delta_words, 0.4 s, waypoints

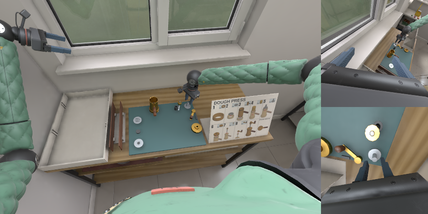R 197 770 629, 0 100 0, -57 0 82, 35. L -448 366 636, 72 51 47, 54 2 -84, 110. Camera 850, 0 80 60, 100 0 0

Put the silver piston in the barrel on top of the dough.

R right 1 down 23 near 1 tipaway 0 L right 0 tipaway 0
